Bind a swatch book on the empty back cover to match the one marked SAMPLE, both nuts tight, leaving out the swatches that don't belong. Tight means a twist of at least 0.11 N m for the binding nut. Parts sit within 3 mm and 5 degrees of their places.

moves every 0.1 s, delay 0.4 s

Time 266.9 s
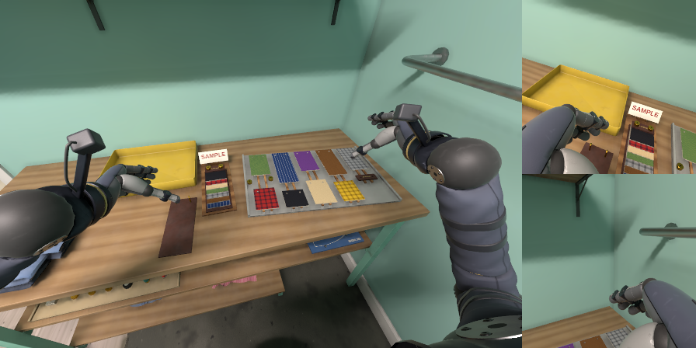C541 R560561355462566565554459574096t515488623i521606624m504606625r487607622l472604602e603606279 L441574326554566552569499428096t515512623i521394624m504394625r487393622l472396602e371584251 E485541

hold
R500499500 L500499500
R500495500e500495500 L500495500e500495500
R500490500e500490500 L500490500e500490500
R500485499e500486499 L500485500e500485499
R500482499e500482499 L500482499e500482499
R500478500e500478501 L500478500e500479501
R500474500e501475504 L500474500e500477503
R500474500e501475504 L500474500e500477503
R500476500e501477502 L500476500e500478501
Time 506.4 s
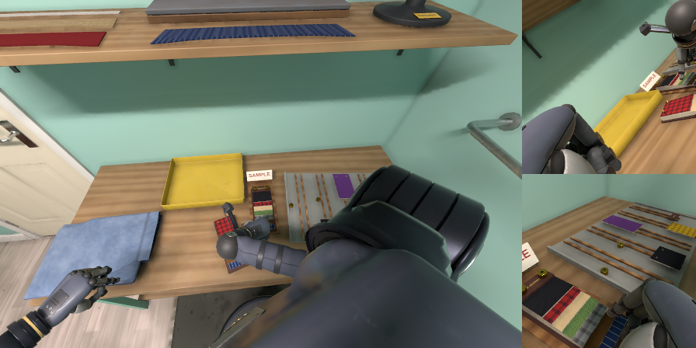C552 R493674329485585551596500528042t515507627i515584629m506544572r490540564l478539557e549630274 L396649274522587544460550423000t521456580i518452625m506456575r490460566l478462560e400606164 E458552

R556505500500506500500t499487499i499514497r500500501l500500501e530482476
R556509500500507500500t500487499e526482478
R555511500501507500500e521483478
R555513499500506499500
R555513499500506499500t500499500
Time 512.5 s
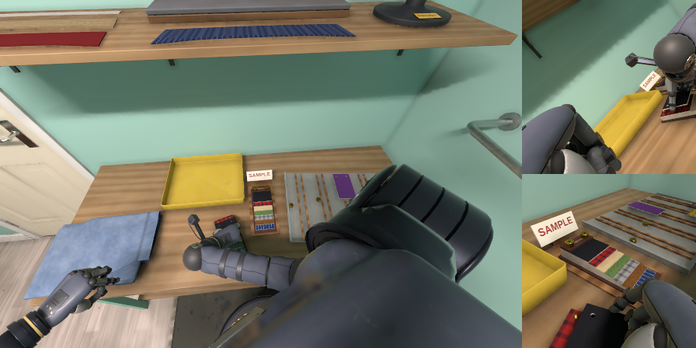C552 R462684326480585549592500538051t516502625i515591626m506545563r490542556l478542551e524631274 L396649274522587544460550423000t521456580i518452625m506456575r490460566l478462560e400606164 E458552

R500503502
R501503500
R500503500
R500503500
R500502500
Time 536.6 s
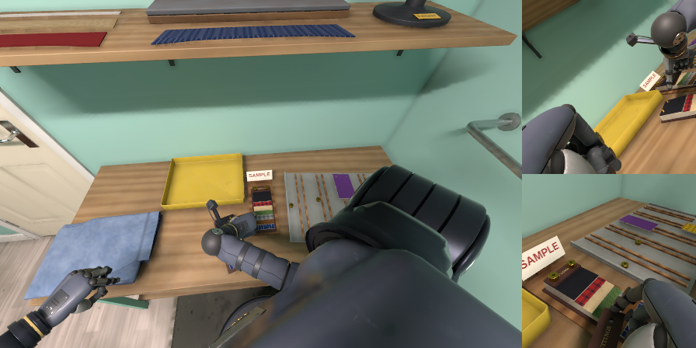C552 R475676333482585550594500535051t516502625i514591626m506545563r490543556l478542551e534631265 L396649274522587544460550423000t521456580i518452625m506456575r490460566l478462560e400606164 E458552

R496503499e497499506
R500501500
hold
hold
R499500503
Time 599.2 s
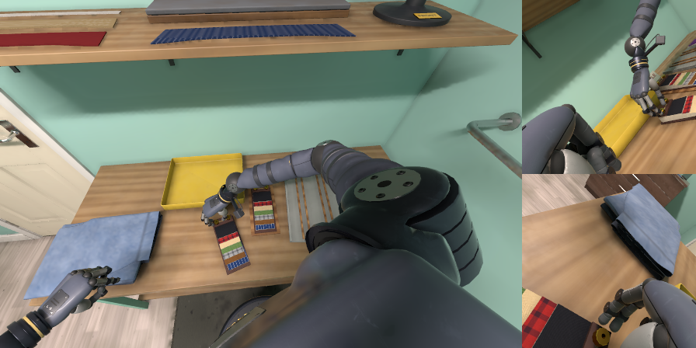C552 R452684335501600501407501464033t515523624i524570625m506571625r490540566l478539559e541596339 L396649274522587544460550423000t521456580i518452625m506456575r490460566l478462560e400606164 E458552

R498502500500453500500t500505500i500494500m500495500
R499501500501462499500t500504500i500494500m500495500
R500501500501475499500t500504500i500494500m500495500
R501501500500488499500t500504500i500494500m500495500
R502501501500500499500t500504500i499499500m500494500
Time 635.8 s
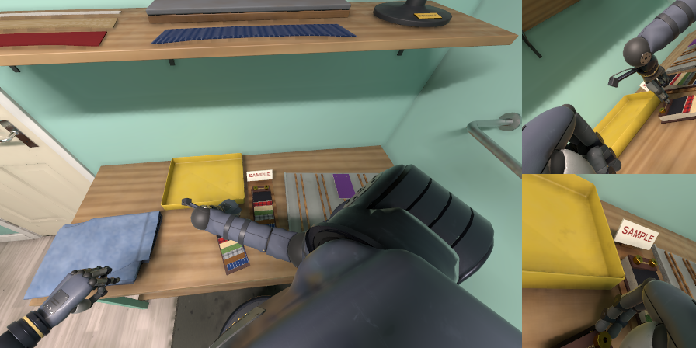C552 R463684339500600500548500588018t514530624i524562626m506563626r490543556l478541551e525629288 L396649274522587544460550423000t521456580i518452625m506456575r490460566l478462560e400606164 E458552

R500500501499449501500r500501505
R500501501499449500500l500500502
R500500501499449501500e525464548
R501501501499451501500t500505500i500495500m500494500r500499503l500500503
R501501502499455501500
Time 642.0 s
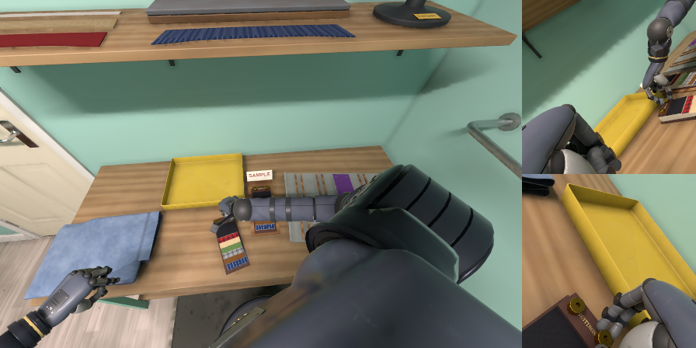C552 R463685339499600499443500582013t515535624i524562625m506562625r490540564l479539557e556618310 L396649274522587544460550423000t521456580i518452625m506456575r490460566l478462560e400606164 E458552

R499499499500544499500e453506481
R499500500500538499500t503510497r500501497l500501498
R498500500500530499500
R498500499500519499500t503508497m500496499
R499500499500508500500t502510497r499501499l500501499
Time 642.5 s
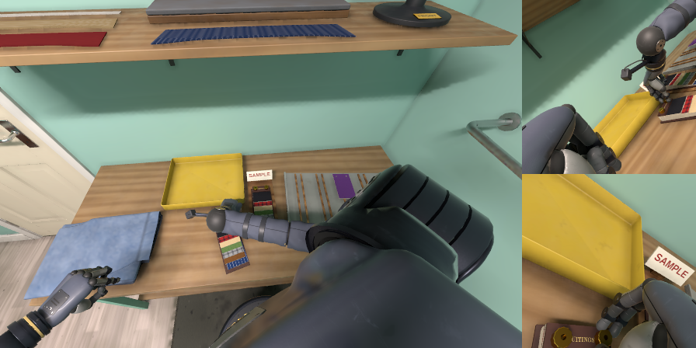C552 R463685339499600500520501598012t514535624i524562625m506563625r490540560l479539554e536628293 L396649274522587544460550423000t521456580i518452625m506456575r490460566l478462560e400606164 E458552

Rt502508498
R499500500500500500500t502506498i499495498m500497499r499501499l500501499
Rr500502499
hold
R500499500t501503499i499498499m500498499r500501500
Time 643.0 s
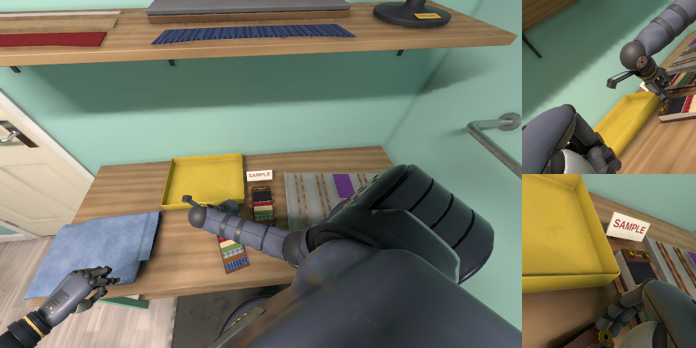C552 R463685339500600500562500579012t515535624i524562625m506563625r490541557l479541552e522629289 L396649274522587544460550423000t521456580i518452625m506456575r490460566l478462560e400606164 E458552

R501499501500499500500t500500501i500500501m500499500r500499500
R501499501500493500500t500499500i500501500m500501500
R501498501500484500500t500498500i500503500m500503500r500499500
R501498501500472500500t500497500i500504500m500505500
R501498501500460500500t500491500i500507500m500507500r500499502l500499502e545497517
R502498500500452500500i500505500m500504500r500499504l500499503
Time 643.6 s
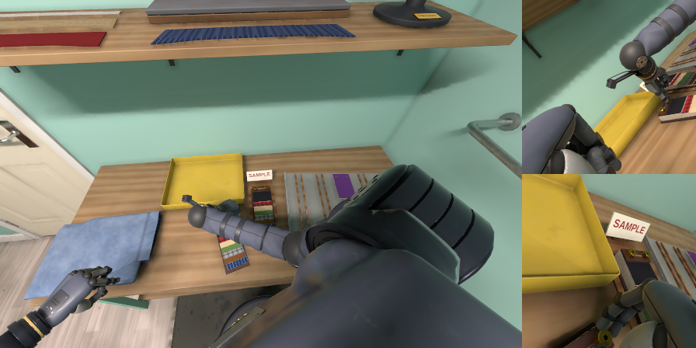C552 R463685339500600500562500579014t515534624i524563625m506563625r490543556l478542551e522629289 L396649274522587544460550423000t521456580i518452625m506456575r490460566l478462560e400606164 E458552

R502499500500449501500l501498506
R501499500500449501500r500499506l500500504e549480535
R501500500500449500500l500500502
R500500500499449500500r500500504l500500502
R500501500499449501500r500500502
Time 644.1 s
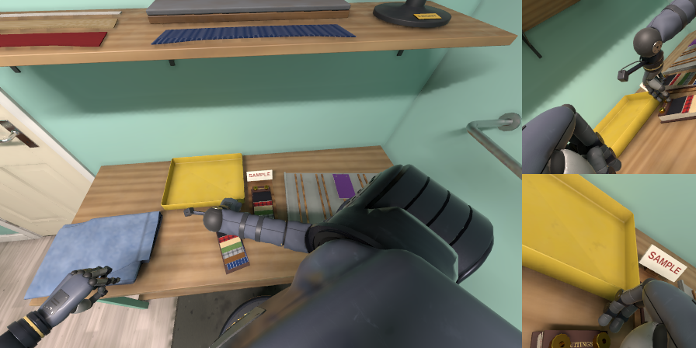C552 R463684340501600500509500600029t514526624i524569625m506570625r490541558l478541552e539627296 L396649274522587544460550423000t521456580i518452625m506456575r490460566l478462560e400606164 E458552

R500501501499451501500t501505500i500495500m500496500r500500502l501499503
R501501501499455501500e502459548
R501501502499459501500i500495500m500496500
R501501503499466501500t500504500i500495500m500495500
R500500503499474501500i500495500
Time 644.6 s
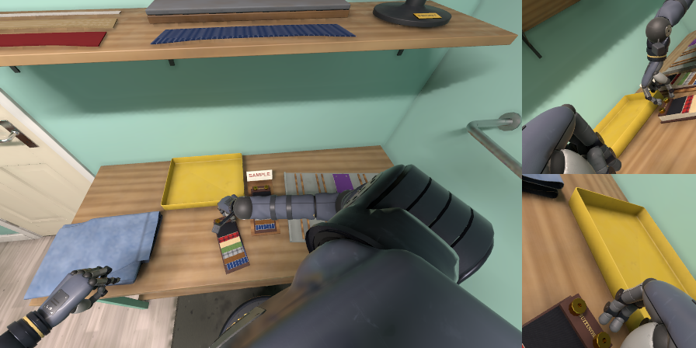C552 R463684339501600501425500566032t514524624i524570625m506570625r490540564l478540557e559614315 L396649274522587544460550423000t521456580i518452625m506456575r490460566l478462560e400606164 E458552

R500500503500486500500t500503500i500495500m500495500
R500500502500497500500t500503500i500495500m500495500
R500500499499509500500t500499500i500499500m500495500
R500500499499519500500t500501500i499498500m500500499
R500500499500529500500t501506499i499496499m500499499r500500499l500500499
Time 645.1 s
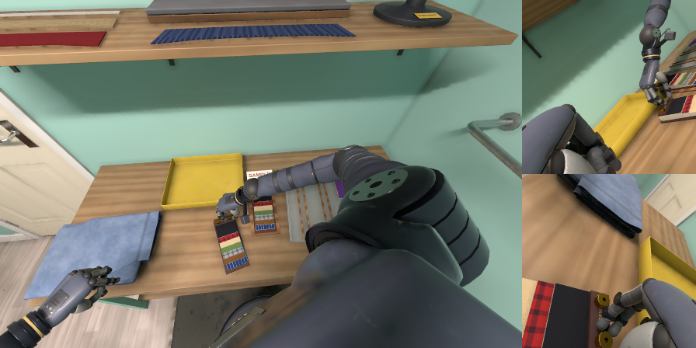C552 R463685339500600500400500503017t515530624i524562625m506563625r490540566l479539559e555595336 L396649274522587544460550423000t521456580i518452625m506456575r490460566l478462560e400606163 E458552

R501500499500536500500t501512497i499494498m500496498r500500497l500500497
R501499500501541500500t501514496i499494498m500494498l501500497
R500499501501544500500t501512496m500493497r500500497
R499499501501546500500t502512496i499494498m499491496r500500497l501501498e487535457
R499499501501546500500l500500498
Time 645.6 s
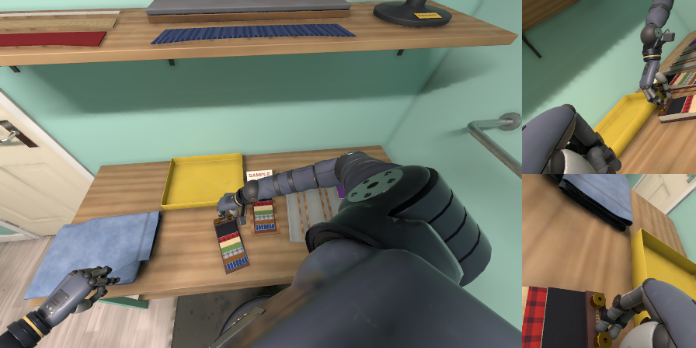C552 R463685339500600499403500524015t515531625i524559626m506561625r490540566l479539559e558601330 L396649274522587544460550423000t521456580i518452625m506456575r490460566l478462560e400606164 E458552

R499499500501545499500m499491497r500500497l500500498
R499499500500545499500m500492497r500500497l500500498
R499499500500545500500e460518470
R499499499501544500500r500501498l500501498
R499499500501544499500
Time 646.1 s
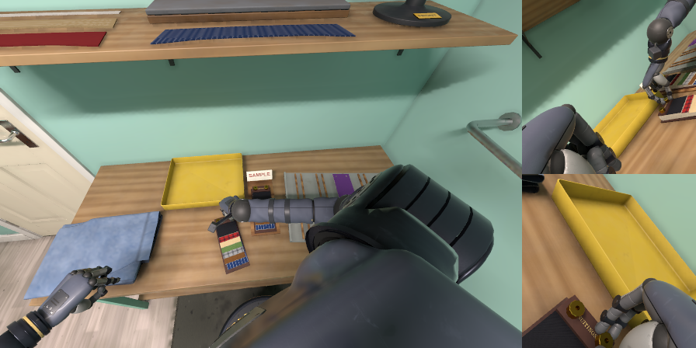C552 R463685340499600499448500585012t515533624i524558625m506561625r490540561l479540555e555619308 L396649274522587544460550423000t521456580i518452625m506456575r490460566l478462560e400606164 E458552

R498499500500544499500
R498499499500538499500r499501499l500501499
R498499499500528499500e468498495
R499499499500516500500
R500499500500507500500r500501499
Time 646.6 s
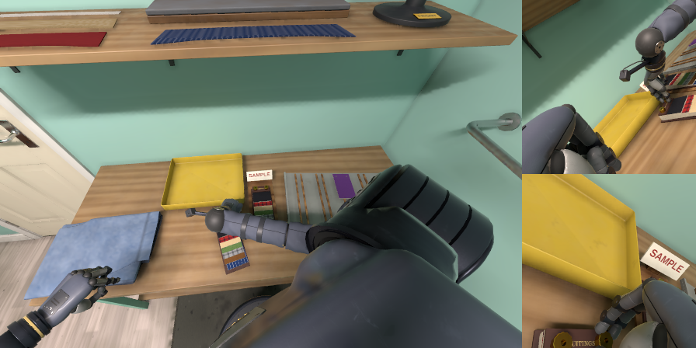C552 R463685340499600500526500597012t515533624i524557625m506560625r490541558l479540552e535629292 L396649274522587544460549423000t521456580i518452625m506456575r490460566l478462560e400606164 E458552

hold
hold
hold
hold
hold
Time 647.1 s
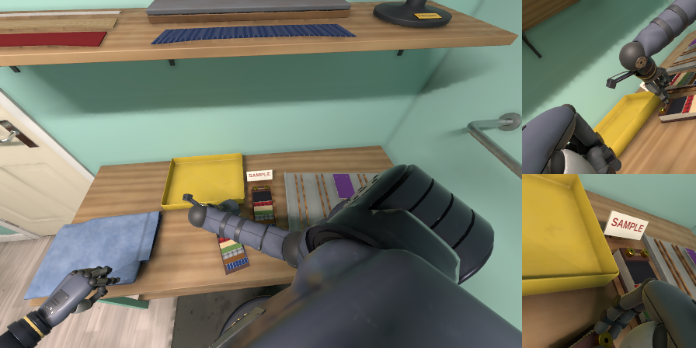C552 R463685340500600500564500577011t515533624i524557625m506560625r490542557l478541551e521628289 L396649274522587544460550423000t521456580i518452625m506456575r490460566l478462560e400606164 E458552

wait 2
R501499500500499500500t501508498i499497499m500495498
R501498499500497500500t500501500i500499500m500499500
R501498499500489500500t500499500i500501500m500501500
R500498499500478500500t500498500i500502500m500503500
R501497500500465500500t500497500i500504500m500503500
R502498500500455500500t500494500i500509500m500506500r500499501l500499501e550496520
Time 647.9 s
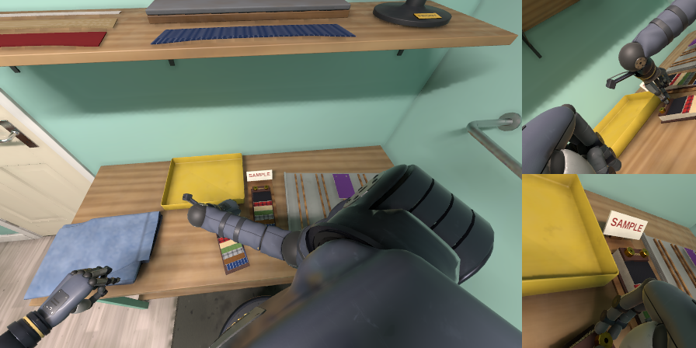C552 R463685340500600500564500577012t515532624i524558625m506560625r490542556l478541551e521628289 L396649274522587544460550423000t521456580i518452625m506456575r490460566l478462560e400606164 E458552

R502498500500450501500t500493500i500510500m500507500r500497503l501498503
R501499500500448501500t500495500r500499506l501498505
R501500500500448500500t500498500r500499505e547477537
R501501500500448500500
R500501501499448501500r500500502l500500502
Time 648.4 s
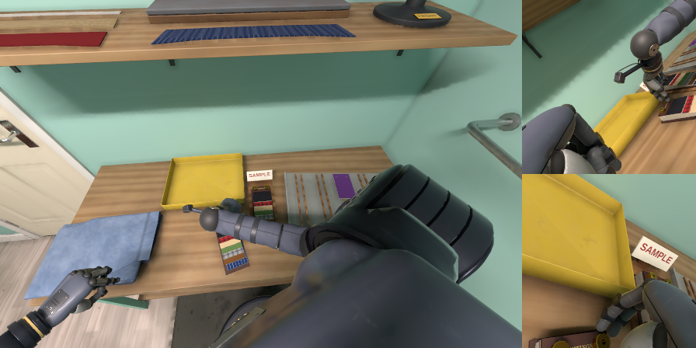C552 R463684340501600500520500598021t515528624i524563626m506565626r490542556l478541551e536628294 L396649274522587544460550423000t521456580i518452625m506456575r490460566l478462560e400606164 E458552

R500501500499449501500t500505500i499495500m500495500r500500504l500500504
R501501501499453501500t500506500m500494500l500500503
R501501501499457501500i500494500m500494500
R500501503499462501500t500504500i500494500m500494500
R500501503499469500500t500504500i500494500m500494500
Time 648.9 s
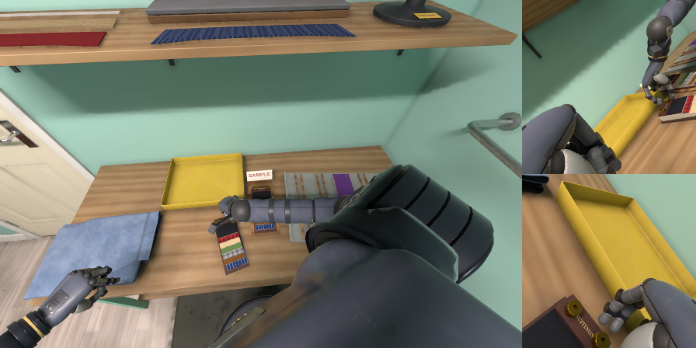C552 R463684339501600501432500573032t515523624i524570626m506570626r490540563l479539557e558616313 L396649274522587544460550423000t521456580i518452625m506456575r490460566l478462560e400606164 E458552

R501500503499479500500t500504500i500494500m500494500e484473526
Rt499500500i500499500m500499500
R501500501500503500500t500505498i499497498m500498498r500500499
R501500500500513500500t501510497i499494498m500496497r500500497l500500498
R500500500500523500500t501511497i499493498m500495498l501500497
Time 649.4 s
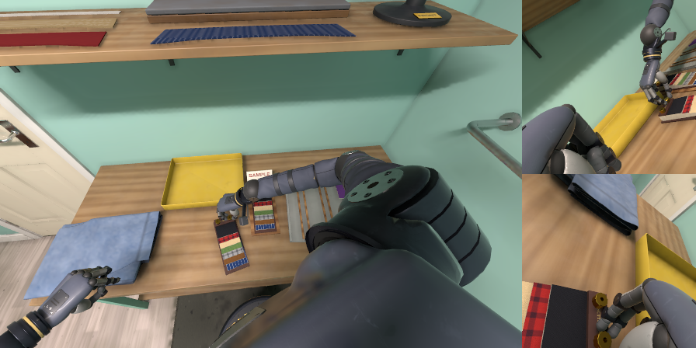C552 R463685339500600500400500507016t515530624i524561626m506561626r490540566l479539560e556597334 L396649274522587544460550423000t521456580i518452625m506456575r490460566l478462560e400606164 E458552

R499499500500532500500t502507498i499495498m500496498r500500497
R499499500500538500500t502509497i498494498m500496498r500500497l501501497
R500499500501541500500t503511497m500495498r500500497
R499499500501541500500t503512497r500500497l500500498
R499499500501541500500i499493498r500500497l500500498e486531462
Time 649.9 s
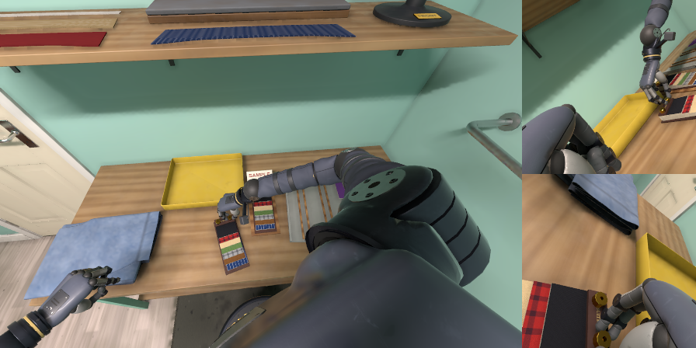C552 R463685339500600500401500517013t514532624i524560626m506559625r490540564l479539558e557599332 L396649274522587544460550423000t521456580i518452625m506456575r490460566l478462560e400606164 E458552

R499499500501542500500l500500498
R499499500501542500500r500501498l500501498
R498499499500541500500e467521468
R498499499500541499500
R498499499500537499500r500501499l500501499
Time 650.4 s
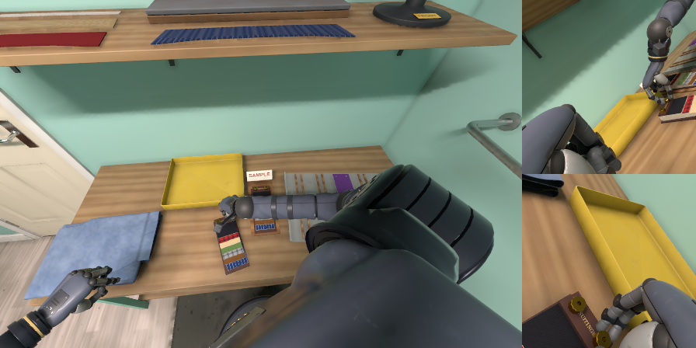C552 R464685340500600499437501578012t515532624i524560626m507559625r490540559l479540554e557617311 L396649274522587544460550423000t521456580i518452625m506456575r490460566l478462560e400606164 E458552

R498499499501529499500
R498499500501519500500
R498499500500509500500r499501499
hold
hold
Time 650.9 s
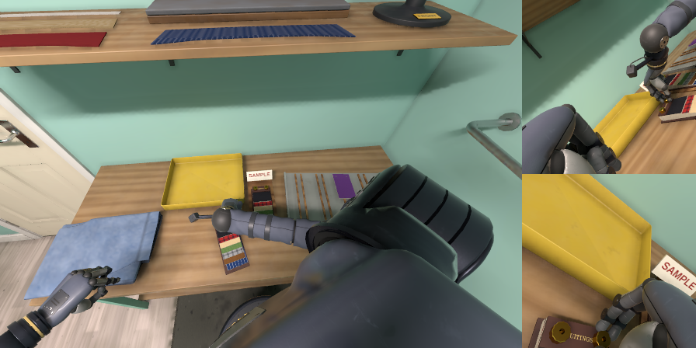C552 R464685339500600499506501600012t515532624i524560626m507559625r490541557l478541552e541628295 L396649274522587544460550423000t521456580i518452625m506456575r490460566l478462560e400606164 E458552

Rt501506498i499496499m500498499
R499499500500498500500t500501500i500499500m500499500
R499498500500489500500t500499500i500501500m500501500
R500497500500479500500t500498500i500503500m500503500e523495515
R501498500500466500500t500497500i500504500m500504500
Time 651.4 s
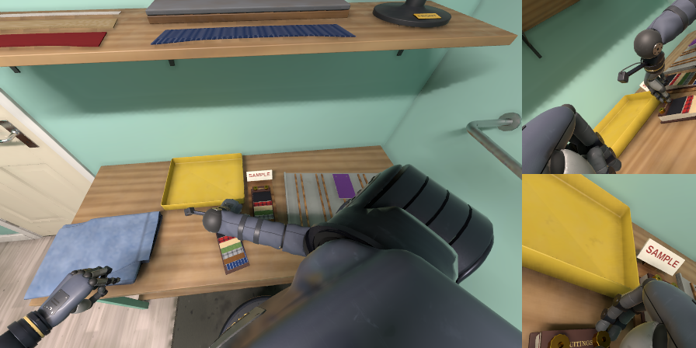C552 R463685339500600500523500597012t515532624i524560626m507559625r490542556l478542551e535629292 L396649274522587544460550423000t521456580i518452625m506456575r490460566l478462560e400606164 E458552

R501498500500456500500t500493500i500508500m500508500r500500502l500500501
R501499500500452500500m500508500r500499504l501498503e541477536
R501499500499451501500m500506500l501497504
R501500501499451501500r500499506l500499502
R500501500499451501500t500506500i500493499m500495500r500499506l500499505
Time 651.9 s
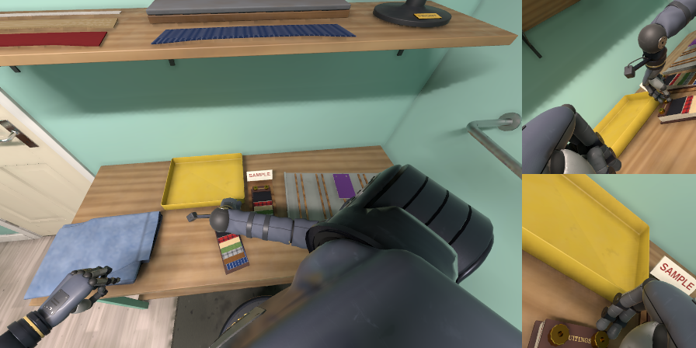C552 R463684340500600500493500600018t515530624i524563626m507562625r490542556l478542551e544626298 L396649274522587544460550423000t521456580i518452625m506456575r490460566l478462560e400606164 E458552

R500502500499454500500m500495500
R501501501499457501500i499494500m500495500l501500504e495458547
R501501502499463501500t500504500i499495500m500495500
R501501503500470501500t500504500i500495500m500499500
R501501502500481500500t500504500i500499500
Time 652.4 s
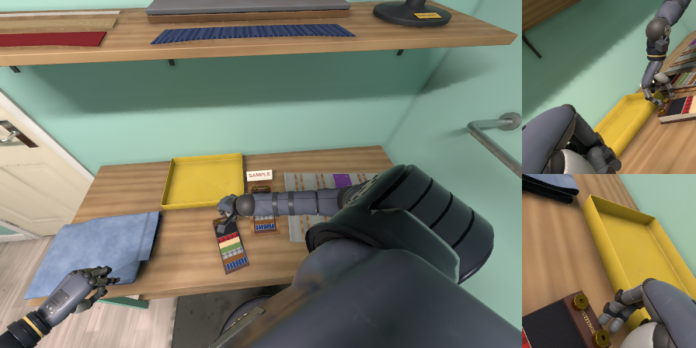C552 R463684339501600500418500557029t515525624i524568626m507569625r490540564l478539556e559612318 L396649274522587544460550423000t521456580i518452625m506456575r490460566l478462560e400606164 E458552

R501500502t500504500i500501500
R501500501499504500500t500501499i499497499m500498499
R501500500499514500500t500505498i499493498m500496498r500500499l500500499
R500500499500524500500t500509497i499490497m499494498r500500497l500500497
R499500499500533500500i499492498l501500497
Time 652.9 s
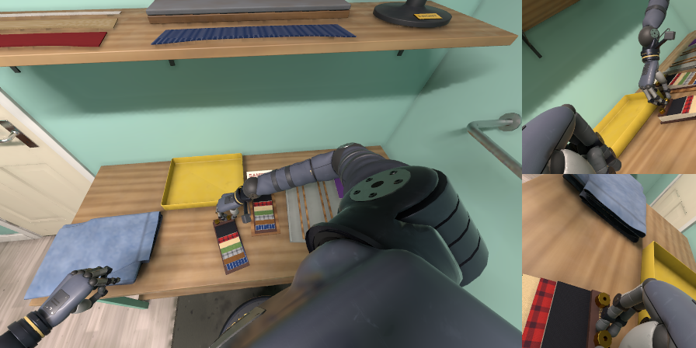C552 R463685339500600501400500500015t515532624i524562626m507564626r490540566l479539560e555595336 L396649274522587544460550423000t521456580i518452625m506456575r490460566l478462560e401606164 E458552

R499499499501539500500t502511497m500495499r500500497
R500499500501541500500t503512496r500500497l501501498
R500499500501541500500m500495498l500500498
R499500500501540500500r500500497l500500498e485530463
R499500500501540500500t503511497r500501497l500500498
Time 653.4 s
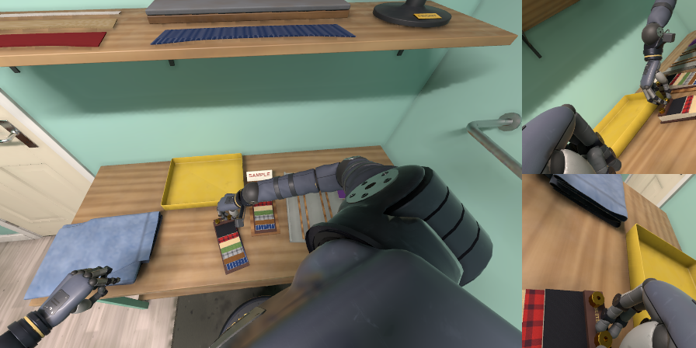C552 R463685339500600499405501531012t514533624i524559625m506562625r490540563l479539557e559603328 L396649274522587544460550423000t521456580i518452625m506456575r490460566l478462560e400606164 E458552

R499499500500540500500
R499499500500541499500r500501498l500501498
R498500500500541499500e462517472
R498500499501535499500
R498499499501527499500r500501499l500501499
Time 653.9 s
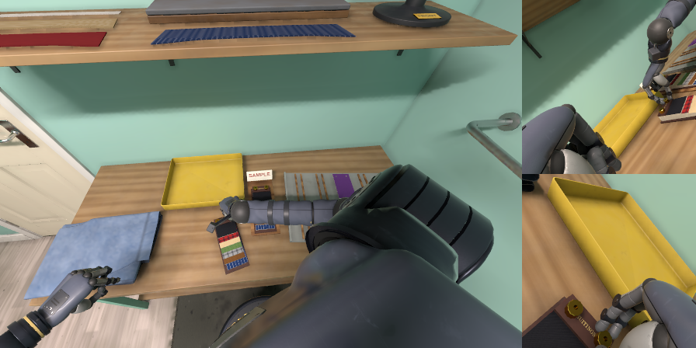C552 R463685339500600500450500587012t514534624i524560626m506561625r490540559l479540554e555620307 L396649274522587544460550423000t521456580i518452625m506456575r490460566l478462560e400606164 E458552

R498500499500517500500
R499500499
Rt503509497m500496499r499501499l500501499
Rt503507498i498495498m500497499
Rr500501499
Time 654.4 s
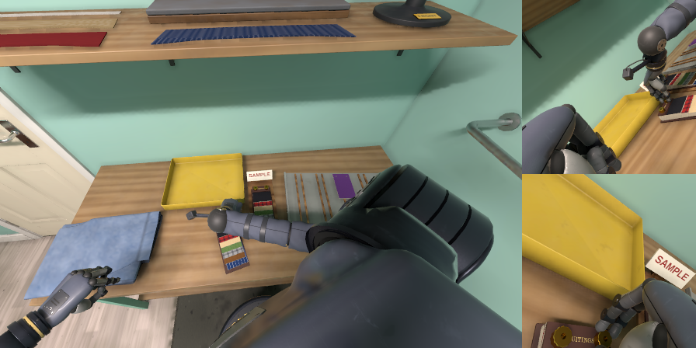C552 R463685340500600500514500599012t515534624i524560626m506562625r490541557l478541552e538628294 L396649274522587544460550423000t521456580i518452625m506456575r490460566l478462560e400606164 E458552

hold
Rt502507498i499494498
R499500499
Rt502509498i499493498
Rt502510497i499492498m500496498
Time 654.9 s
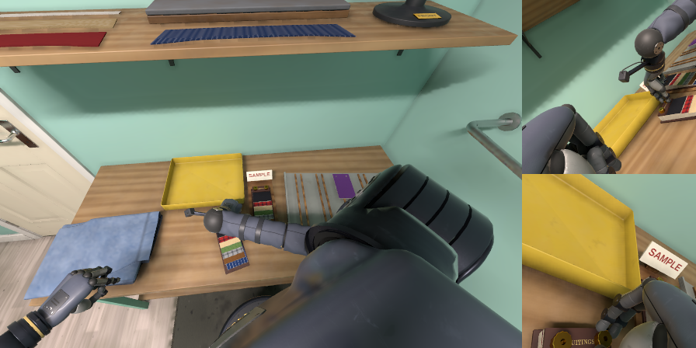C552 R463685339500600500520500598013t515534624i524561626m506562625r490542556l478542551e536629292 L396649274522587544460550423000t521456580i518452625m506456575r490460566l478462560e400606164 E458552

R500500499t502511497m500495498
hold
Rt501508498i499494498m500497499
R500500500t500502500i499498500m500499500
R500499500500497500500t500499500i500501500m500501500
R500499500500488500500t500498500i500502500m500502500
R500499500500478500500t500497500i500503500m500504500
R501498501500466500500t500495500i500505500m500504500r500500501e534489524
R501497501500457500500t500492500i500508499m500507500r500497503l500500503
R501498501500453500500m500504500r500498506l500499504
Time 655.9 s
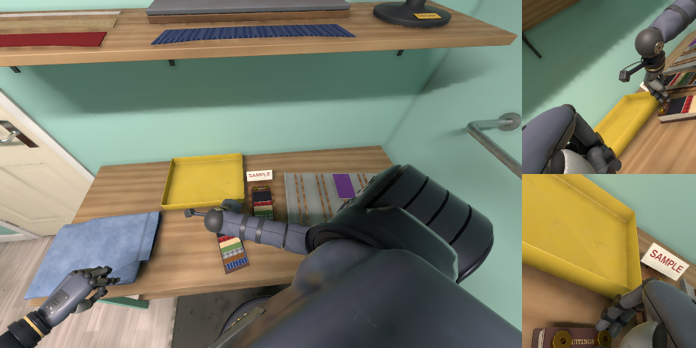C552 R463685339500600500516500599015t515533624i524562626m506563625r490543556l478542551e537628293 L396649274522587544460550423000t521456580i518452625m506456575r490460566l478462560e400606164 E458552

R500499501500452501500i499503500r500499504l501497506e533470541
R501500501500451501500t500498500r500500503l501499503
R501500501499452500500t500506500i500495500m500495500r500500505l501498505
R500501501499455500500t500505500i500494500
R500501502499459501500t500505500i500494500m500495500
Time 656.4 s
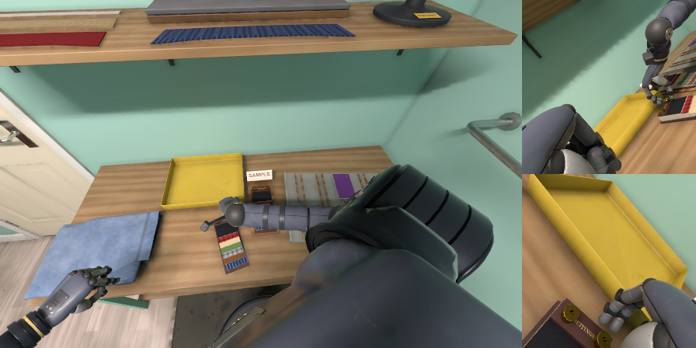C552 R463684339501600500448500585031t515525624i524570625m506570625r490540560l478541554e553622305 L396649274522587544460550423000t521456580i518452625m506456575r490460566l478462560e400606164 E458552

R500501502499465501500t500504500i500494500m500495500
R501500503499472501500i500494500m500495500
R501500503500482500500t500504500i500494500m500495500
R500500502500493500500t500500499i500497500m500499500
R500501500499505500500t500505499i499497499m500498499l500500499
